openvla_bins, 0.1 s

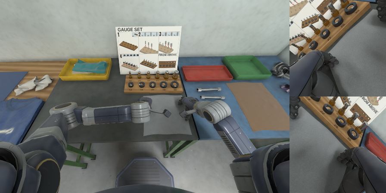R 219 82 632, -1 57 82, -17 -81 56, 86, tips 15 -4 124, 21 97 125, 4 97 125, -13 97 122, -28 97 106. L 15 84 632, 0 58 82, -14 81 -57, 85, tips 15 3 124, 21 -97 126, 4 -97 125, -13 -98 122, -28 -98 106. Base. Head 0 54. Camera 582, 0 -58 -81

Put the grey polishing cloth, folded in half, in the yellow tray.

128 129 130 128 128 128 227 128 128 128 128 128 128 128 128 128 128 128 128 128 128 128 128 129 130 128 128 128 227 128 128 128 128 128 128 128 128 128 128 128 128 128 128 128 128 128 128 128 128
